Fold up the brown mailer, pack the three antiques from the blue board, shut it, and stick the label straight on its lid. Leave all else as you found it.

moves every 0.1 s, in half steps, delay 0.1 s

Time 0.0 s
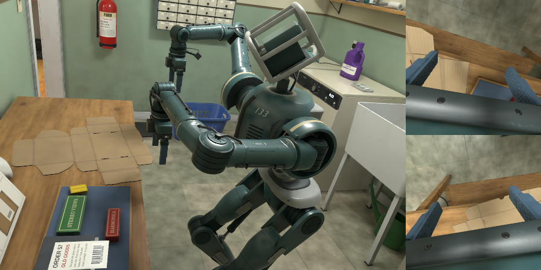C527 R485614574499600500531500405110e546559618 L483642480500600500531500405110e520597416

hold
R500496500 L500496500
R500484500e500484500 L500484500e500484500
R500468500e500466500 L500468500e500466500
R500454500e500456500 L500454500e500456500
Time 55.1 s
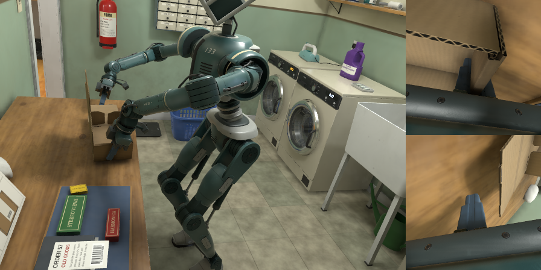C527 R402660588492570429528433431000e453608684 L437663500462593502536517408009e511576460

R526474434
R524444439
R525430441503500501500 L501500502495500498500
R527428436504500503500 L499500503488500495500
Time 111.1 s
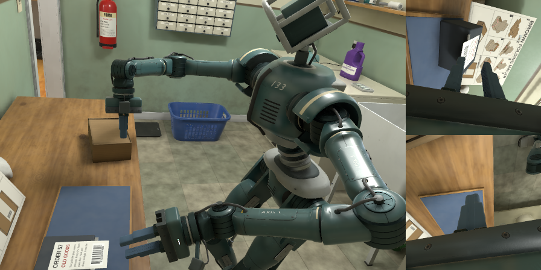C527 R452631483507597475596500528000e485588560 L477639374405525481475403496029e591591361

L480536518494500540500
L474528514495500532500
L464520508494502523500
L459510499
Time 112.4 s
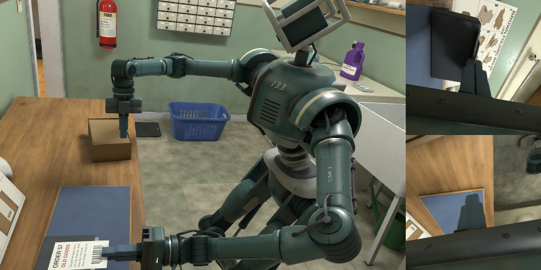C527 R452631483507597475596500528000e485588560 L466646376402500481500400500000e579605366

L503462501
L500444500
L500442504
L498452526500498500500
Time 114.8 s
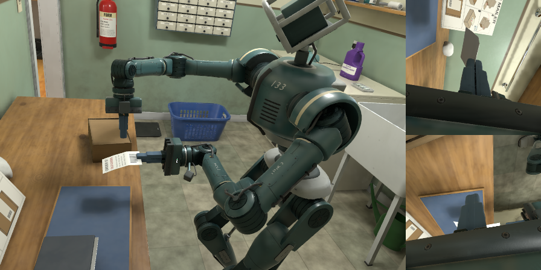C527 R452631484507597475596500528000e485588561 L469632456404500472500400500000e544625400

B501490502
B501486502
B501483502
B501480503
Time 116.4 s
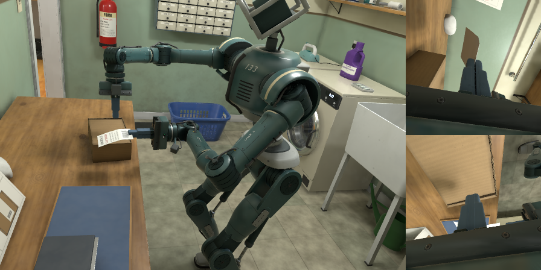C527 R435631523508597476594500533000e465588601 L453632497406500467500400500000e531625443

B503461505
B503462505
B502462505
B502463505
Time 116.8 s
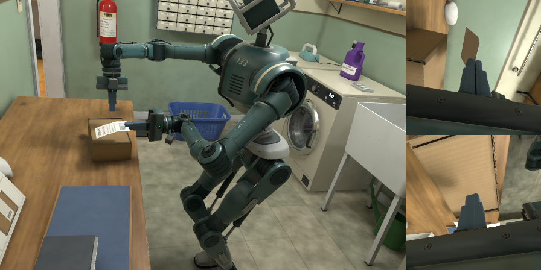C527 R429631535509597476594500534000e458588614 L448632509406500466500400500000e526625458

B502465505
B502467505
B502469505
B502470504
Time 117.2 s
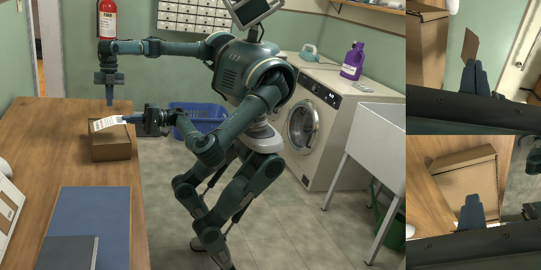C527 R424631546509597476593500536000e451588626 L443632520407500464500400500000e522625470

B501473503
B501476503
B501479503
B501482503
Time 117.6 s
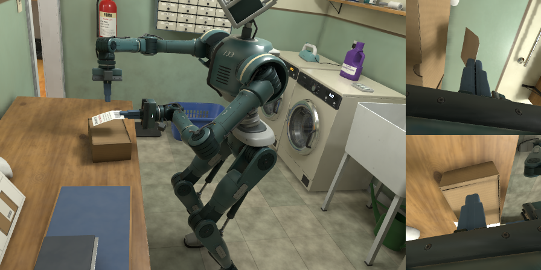C527 R420631555509597476593500537000e446588635 L439632529407500463500400500000e518625480

B501485502
B501488502
B501491501
B500495501
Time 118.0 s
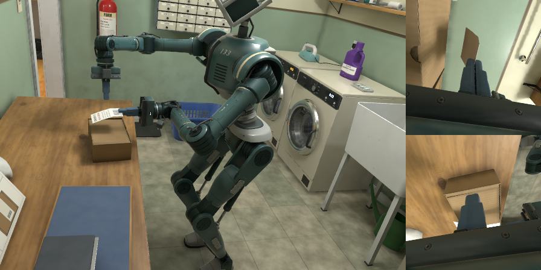C527 R417631559509597476593500537000e443588639 L437632534407500463500400500000e516625485

hold
hold
hold
hold
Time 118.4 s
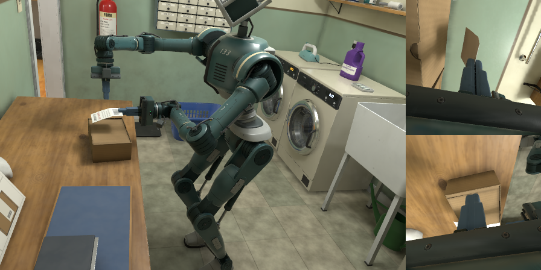C527 R417631559509597476593500537000e443588639 L437632534407500463500400500000e517625485

R499504485 L500524500
R499508464 L497546499
R496516441 L497550499500502500500
R494520426 L499538498
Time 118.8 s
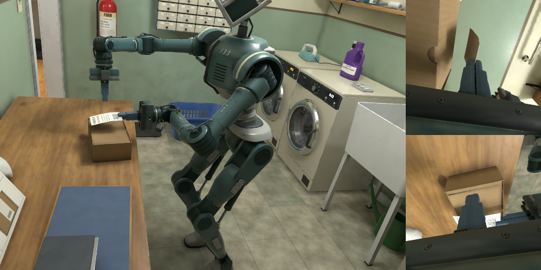C527 R417633550510597476593500537000e443588632 L436640534407500464500400500000e518628486

R496522416 L502526499502500495500
R497522413 L503518501505500488500
R502528419 L503512501506500486500
R510532429 L503510501506500486500
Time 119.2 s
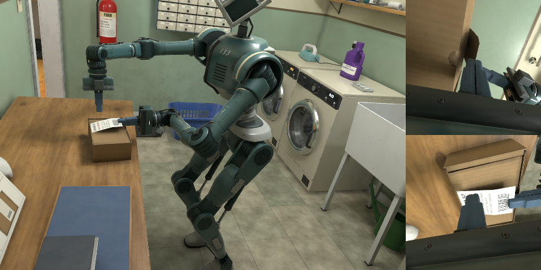C527 R416638535510597476593499537000e446589613 L437644534407507464493400497000e519629486

R510528447 L503508501506500486500
R510522468 L503506501506500486500e495492496
R506524486 L501502502
R502528495 L501502502501500497500
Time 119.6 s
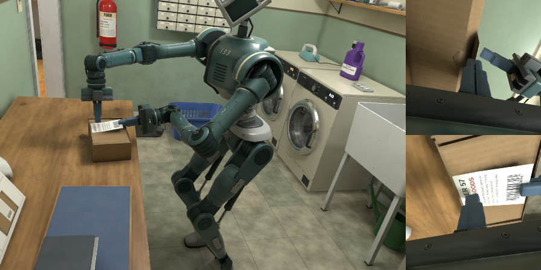C527 R418643527510597476593500537000e449592605 L437645534408517464484401494000e519628486

R499530498
R500528500 L500500500
R500518500
hold
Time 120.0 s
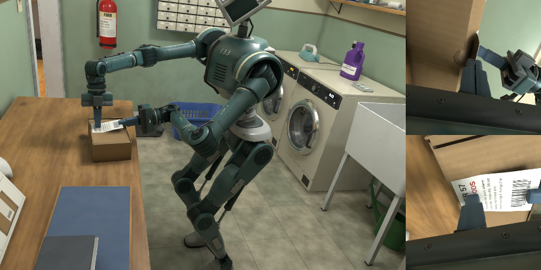C527 R418647526509597476593500537000e450594605 L437645534408517464484401494000e519628486

hold
L500496500500500500510
L503492501
L520490507
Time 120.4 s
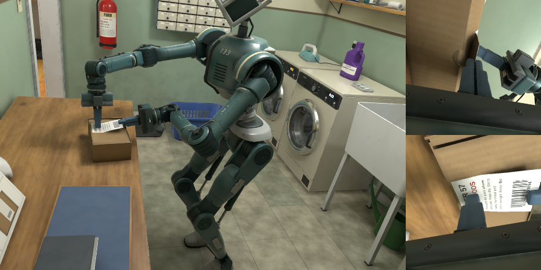C527 R418647526509597476593500537000e450594605 L437644534408517464484401494010e519628486

L540488510
L549480494502500495500
L549470469505500488540
L550460432507500480540e539462429
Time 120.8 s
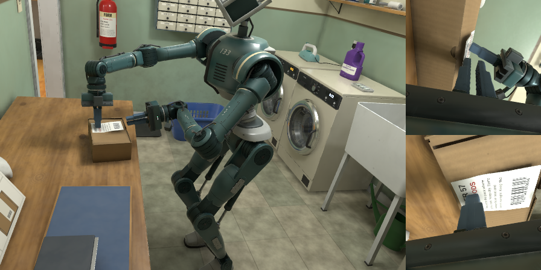C527 R418647526509597476593500537000e450594605 L447640533409521465480402492019e523627481

R501510502502502499532e497498504 L549454401509500475540e557440408
R506494503503502501500e497488506 L536456381510500472540e574426401
R515478503508500502500 L523464374510500472533e587414408
R534476500520500507500 L517468371511498474500
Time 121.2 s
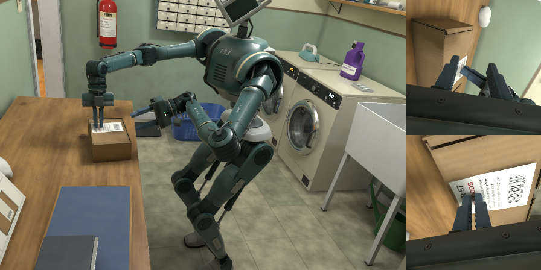C527 R420645527508597478593500536016e449592605 L456631509415541467461409486055e538612461

R549490499533500514500 L513470373511498474500
R545508499532500513500 L510476397509500479500
R528516501523500508500 L507484428508500485500
R513524502 L502492462
